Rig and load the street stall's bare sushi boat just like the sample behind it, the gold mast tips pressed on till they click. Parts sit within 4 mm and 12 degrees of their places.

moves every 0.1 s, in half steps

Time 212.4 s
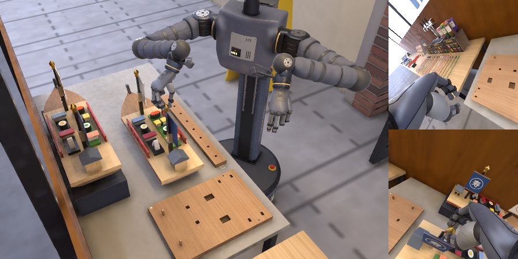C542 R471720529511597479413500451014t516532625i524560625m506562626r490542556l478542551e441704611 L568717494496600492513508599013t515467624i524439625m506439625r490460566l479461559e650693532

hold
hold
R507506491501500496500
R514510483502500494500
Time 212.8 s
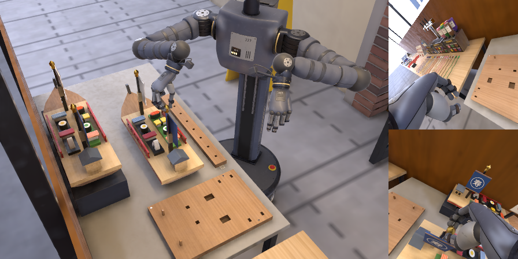C542 R472721528513597479413502451014t516532625i524560625m506562626r490542556l478542551e442704611 L568716494496600492513508599013t515467624i524439625m506439625r490460566l479461559e650693532

R511508486
R504506495
R500508500
R499510502
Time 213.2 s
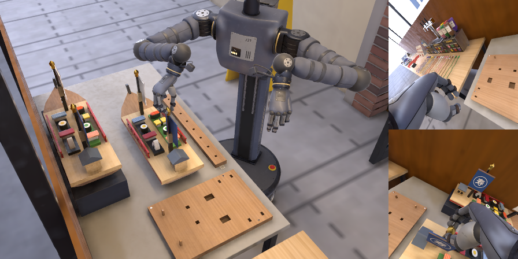C542 R473723527514597480413502451014t516532625i524560625m506562625r490542556l478542551e443705609 L568717494496600492513508599013t515467624i524439625m506439625r490460566l479461559e650694532

R499512502
R500516500
hold
hold
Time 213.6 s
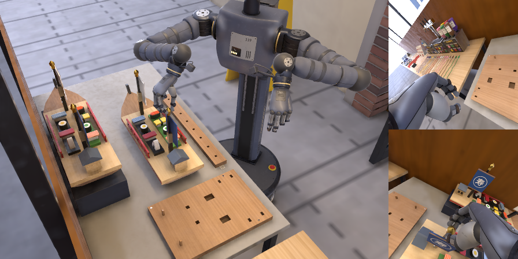C542 R473723527514597479413502451014t516532625i524560625m506561625r490542556l478542551e443706610 L568716494496600492513508599013t515467624i524439625m506439625r490460566l479461559e650693532

Rt499517494i499494498r500501500
hold
hold
R496506505
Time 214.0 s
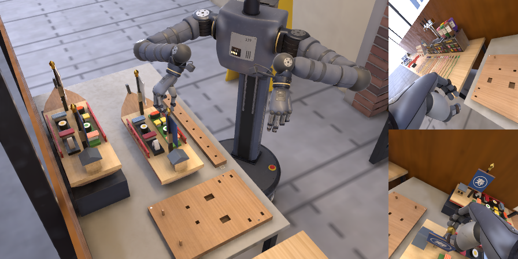C542 R473723527514597479413502451014t516532624i524560625m506561625r490543556l478542551e443706610 L568716494496600492513508599013t515467624i524439625m506439625r490460566l479461559e650694532

R493498509502500501500
R490492513
R493486512
R497488508
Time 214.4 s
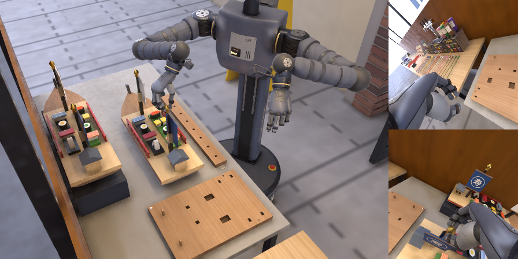C542 R471722529513597479413502451014t515532624i524560625m506562625r490543556l478542551e442705611 L568717494496600492513508599013t515467624i524439625m506439625r490460566l479461559e650694532

hold
hold
hold
hold
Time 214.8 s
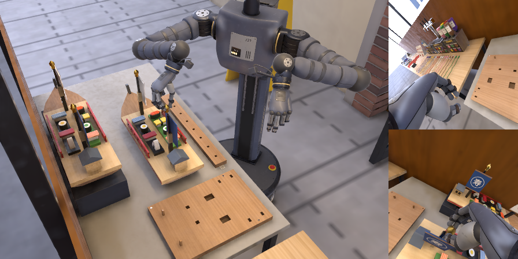C542 R471721529513597479413502451014t515532624i524560625m506562625r490543556l478542551e441705611 L568717494496600492513508599013t515467624i524439625m506439625r490460566l479461559e650693532

hold
hold
hold
hold
R506504489
